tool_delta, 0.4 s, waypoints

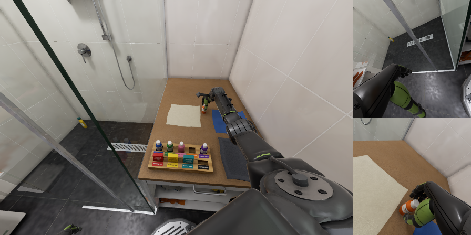R 211 538 723, -3 100 8, -2 -8 100, 47, tips 15 16 124, 21 78 125, 4 77 125, -13 78 122, -27 80 109. L -404 697 2, 7 98 -16, 45 -17 -88, 96, tips 15 12 123, 21 -106 124, 4 -106 125, -13 -107 122, -28 -104 102. Base. Head -27 42. Camera 1421, 0 67 74, 100 0 0

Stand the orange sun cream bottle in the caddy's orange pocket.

R500500507500500500499t500500500i500501500m500500500r500499500l500500500 L500500500500500500500 B500500500 E499500
